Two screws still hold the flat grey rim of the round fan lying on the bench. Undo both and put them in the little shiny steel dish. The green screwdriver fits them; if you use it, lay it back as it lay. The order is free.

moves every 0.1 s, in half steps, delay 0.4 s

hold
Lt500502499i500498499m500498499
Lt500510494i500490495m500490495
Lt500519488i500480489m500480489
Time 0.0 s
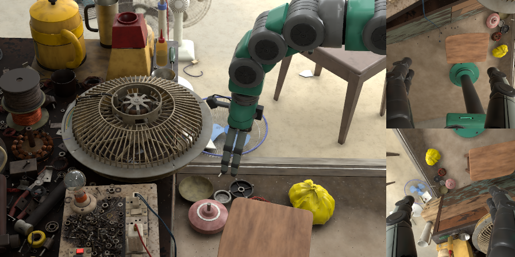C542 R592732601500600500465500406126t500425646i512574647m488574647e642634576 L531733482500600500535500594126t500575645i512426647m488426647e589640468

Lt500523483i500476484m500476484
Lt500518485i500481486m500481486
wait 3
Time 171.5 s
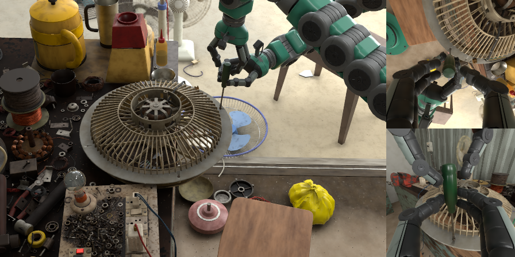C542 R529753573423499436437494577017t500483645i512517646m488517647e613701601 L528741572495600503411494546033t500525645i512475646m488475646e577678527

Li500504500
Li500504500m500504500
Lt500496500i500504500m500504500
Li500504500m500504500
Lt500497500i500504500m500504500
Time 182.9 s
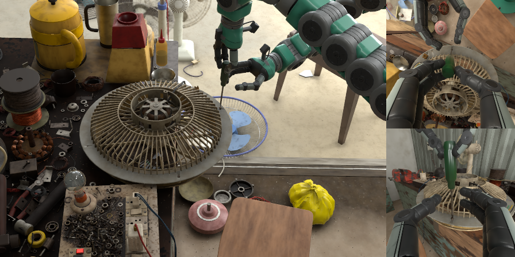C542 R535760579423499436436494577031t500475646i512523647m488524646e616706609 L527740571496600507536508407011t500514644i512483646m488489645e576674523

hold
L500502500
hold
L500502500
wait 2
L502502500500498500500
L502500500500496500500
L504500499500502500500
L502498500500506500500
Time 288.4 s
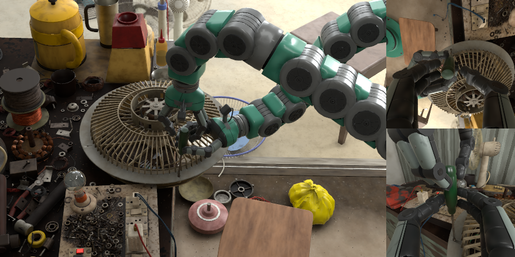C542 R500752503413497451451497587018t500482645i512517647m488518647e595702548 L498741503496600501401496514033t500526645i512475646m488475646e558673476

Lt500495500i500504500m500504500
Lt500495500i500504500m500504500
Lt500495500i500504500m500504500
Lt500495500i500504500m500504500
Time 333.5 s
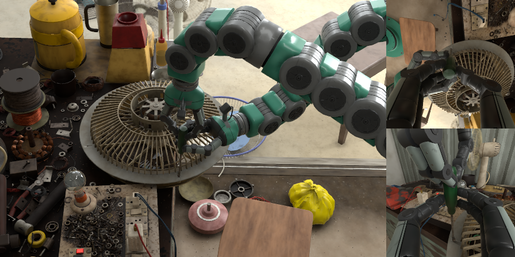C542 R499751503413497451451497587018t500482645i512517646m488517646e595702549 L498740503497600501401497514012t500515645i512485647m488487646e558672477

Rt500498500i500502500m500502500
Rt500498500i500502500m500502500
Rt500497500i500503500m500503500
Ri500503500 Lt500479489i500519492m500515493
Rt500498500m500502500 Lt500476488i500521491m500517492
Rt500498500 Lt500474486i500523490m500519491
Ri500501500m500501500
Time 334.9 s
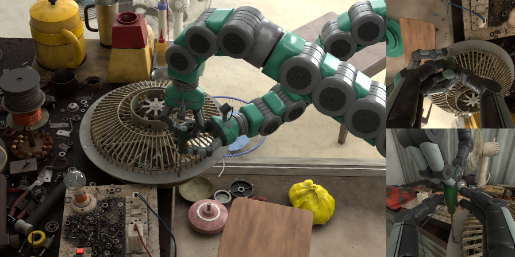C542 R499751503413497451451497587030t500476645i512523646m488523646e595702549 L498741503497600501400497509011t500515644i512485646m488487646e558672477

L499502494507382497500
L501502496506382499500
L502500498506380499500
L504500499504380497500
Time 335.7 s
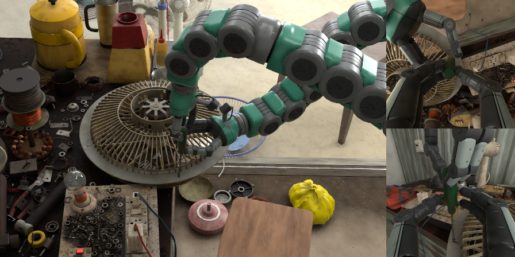C542 R499751503413497451451497587030t500476645i512523647m488523646e595702549 L498741502497600505485505401011t500514644i512485646m488487646e560666479

L502500500506380499500
L503500504504382499500
L502500502504380497500
L501500504506380497500
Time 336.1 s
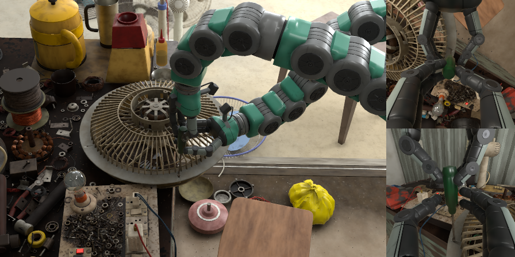C542 R499751503413497451451497587030t500476645i512523646m488523646e595702549 L499741502493600505564508423011t500514644i512485646m488487646e563663480

R500498500 L500500502506380499500
L501500504504382499500
L498500502504382497500
L499500504504380497500
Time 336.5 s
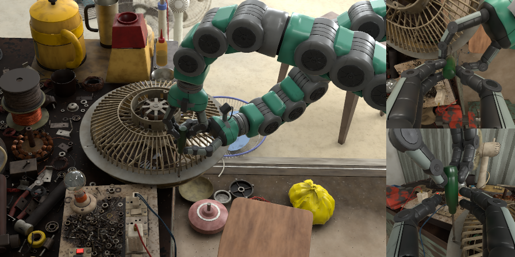C542 R499751503413497451451497587030t500476645i512523646m488523646e595702549 L499741502492600502600508497011t500514644i512485646m488487646e564662482

L496500503504380499500
L498502502504380499500
L498502500506382499500
L496502501506382499500
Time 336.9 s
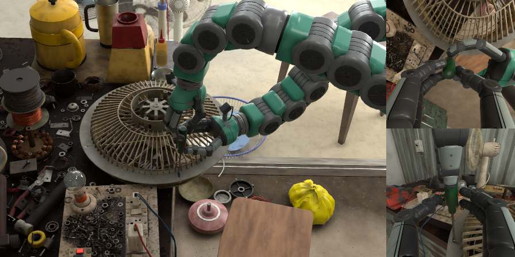C542 R499751503413497451451497587030t500476645i512523647m488523646e595702549 L499740503493600499569506572011t500514644i512485646m488487646e564664485

L496500501504380499500
L496502501504380497500
L496500501506386497500
L498502498504406499500e492528510
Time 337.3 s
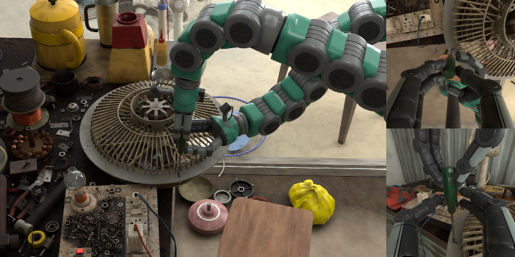C542 R499751503413497451451497587030t500476645i512523647m488523646e595702549 L498740503495600498492502600011t500514644i512485646m488487646e562667488

L498502498502430500500e495502495
L500502498500462500500t500475487i500524489e496494491
R500500500 L500500500500486500500e497498494
hold
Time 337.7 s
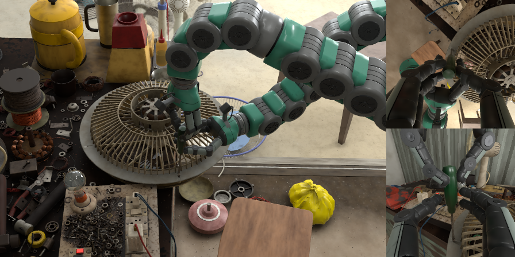C542 R499751503413497451451497587030t500476645i512523646m488523646e595702549 L498740503499600499424500565011t500514644i512485646m488487646e560674491

hold
R500500500
hold
Rt500505500i500495500m500496500
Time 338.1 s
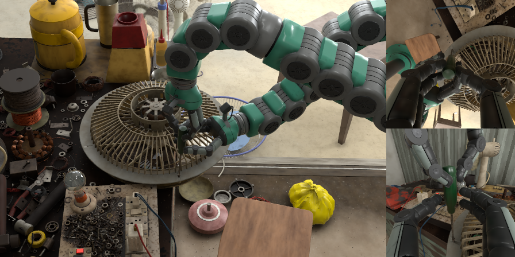C542 R499751503413497451451497587030t500476645i512523646m488523646e595702549 L498740503499600499414500551011t500514644i512485646m488487646e560673490

L498502500
Rt500505500i500495500m500496500
Rt500505500i500495500m500496500
Rt500500501i500499500m500496500
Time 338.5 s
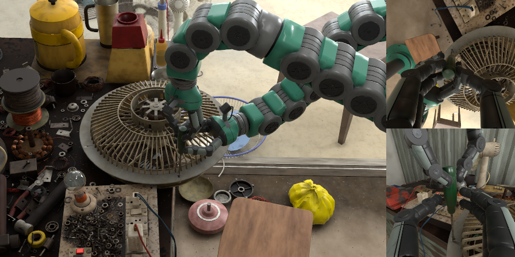C542 R499751503413497451451497587029t500477645i512522647m488523646e595702549 L498740503499600499414500551011t500514644i512485646m488487646e560673490

Rt500501500m500501500
Rt500507497i500495498m500496498
Rt500513495i500490497m500492497
Rt500517493i500487495m500488496
hold
Ri500487495
hold
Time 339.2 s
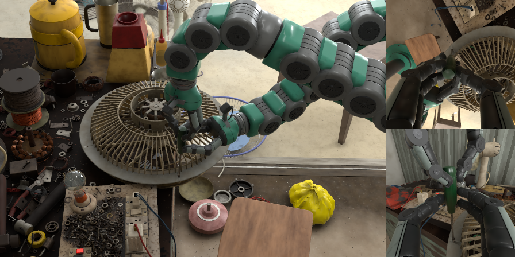C542 R499751503413497451451497587019t500482645i512518647m488518646e595702549 L498740503499600499414500551011t500514644i512485646m488487646e560673490

hold
Lt500487494i500513495m500510496
Lt500499500i500501500m500501500
Lt500501500i500499500m500499500
Lt500501500i500498500m500499500
Lt500501500i500498500m500498500
Lt500502500i500498500m500498500
Lt500508500i500492500m500491500
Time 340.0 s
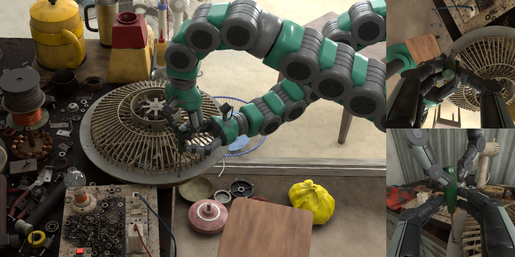C542 R499751503413497451451497587018t500482645i512517646m488517646e595702549 L498740503499600499414500551013t500516645i512484647m488486646e560673490

Lt500509500m500489500
Lt500506500m500491500
Li500498500m500497501
L502498500502512502500
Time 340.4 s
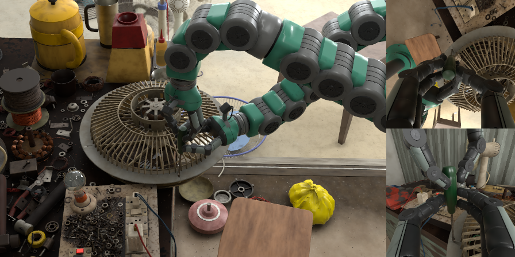C542 R499751503413497451451497587018t500482645i512517646m488517646e595701549 L498741503499600499414500551021t500520645i512480647m488483646e560673490

L504496499503534506500m500501500
L504494499501564506500
L504496499499592504500
L502498500496610503500t500500501
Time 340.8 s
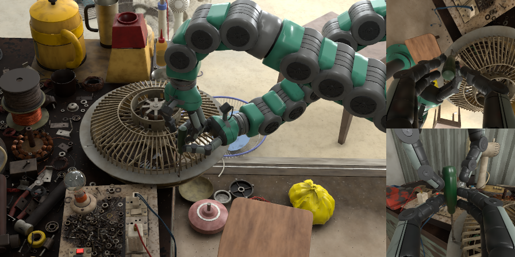C542 R499751503413497451451497587018t500482645i512517646m488517646e595701549 L498741503498600500417499556033t500525645i512475647m488475647e560673489

L502498500496616501500
L502500500494618501500
L500500498496618501500
L502500500496618501500
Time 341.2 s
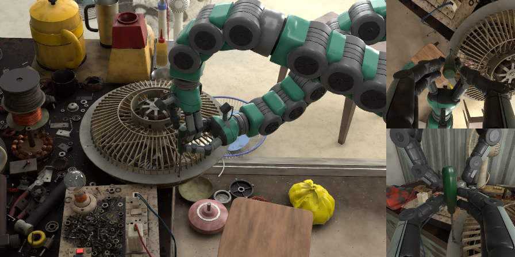C542 R499751503413497451451497587018t500482645i512517646m488517646e595701549 L499740503495600501460498592033t500526645i512475647m488476646e562666486

L500500498496618501500
L502500500494618503500
L499502496494618503500
L502500498494618501500
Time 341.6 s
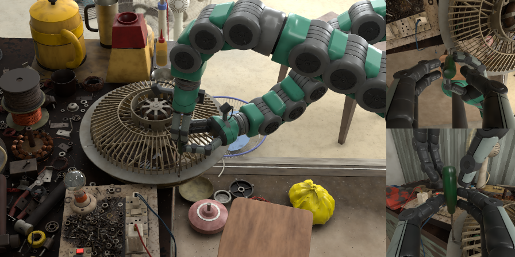C542 R499751503413497451451497587018t500482645i512517646m488517646e595701549 L499740503495600501542501591033t500525646i512475647m488476646e562665484

L502502498494618499500
L500502498494618501500
L500502498496618501500
L499500496496618501500
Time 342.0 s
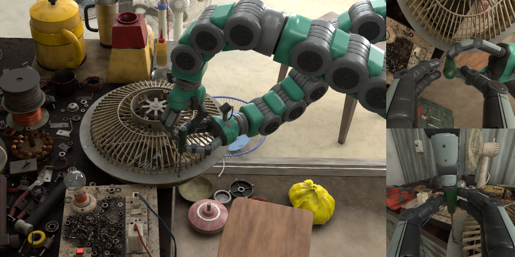C542 R499751503413497451451497587018t500482645i512517646m488517646e595701549 L499740502494600501596505529033t500525646i512475647m488476646e563664483

L498500498494618501500
L498500500494620501500
L498500500494618501500
L498500500494618503500
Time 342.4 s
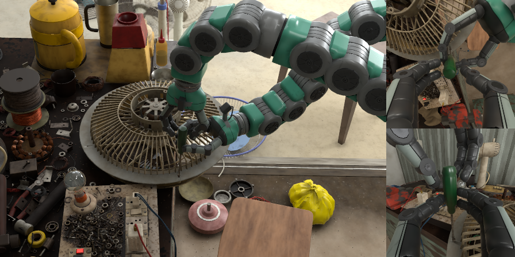C542 R499751503413497451451497587018t500482645i512517646m488517646e595701549 L499740502495600502585506448033t500525646i512475647m488476646e562664481

L496498501496618503500
L496498503496620501500
L496500501494618501500
L498500500494618501500
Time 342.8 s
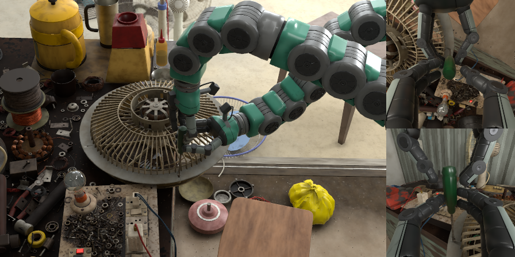C542 R499751503413497451451497587018t500482645i512517646m488517646e595701549 L498740502495600502518503402033t500525646i512475647m488476646e561665480

L500500500494618501500e490522481
L500500502496614503500e490530478
L500502502496608501500e487538476
L500502502496598501500e490524488
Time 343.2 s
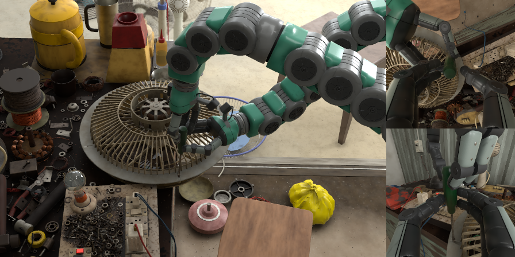C542 R499751503413497451451497587018t500482645i512517646m488517646e595701549 L498740502496600502438499421033t500525646i512475647m488476646e559668478

L500502502498582500500e500500502
L498498500498560500500e506482509
L500498500498532500500
hold
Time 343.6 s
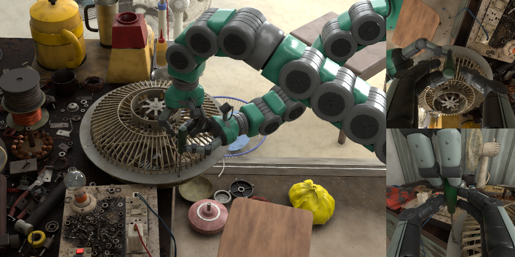C542 R499751504413497451451497587018t500482645i512517646m488517646e595701549 L498740503496600501401496487033t500525646i512475647m488476646e557674475

L500500500500500500500
hold
hold
Lt500498500i500502500m500501500
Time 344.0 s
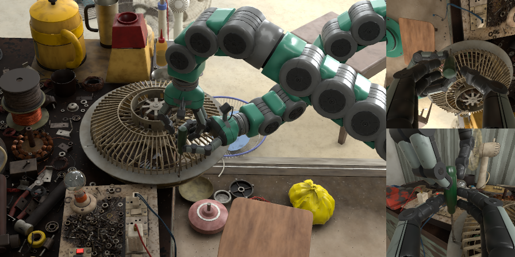C542 R499751503413497451451497587018t500482645i512517646m488517646e595702549 L498740503496600501401496515033t500525646i512475647m488476646e558672476

Lt500494500i500506500m500505500
hold
Lt500494500i500506500m500505500
Lt500494500i500506500m500505500
Lt500494500i500506500m500505500
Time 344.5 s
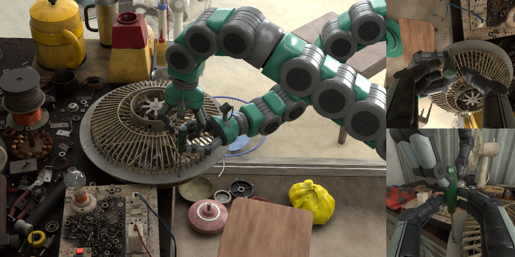C542 R499751504413497451451497587018t500482645i512517646m488517646e595701549 L498740503496600501401496514029t500523646i512477647m488477646e558672476

Lt500499499i500501499m500505500
Lt500500499m500505500
Lt500490496i500508497m500505498
Lt500479492i500516495m500511495
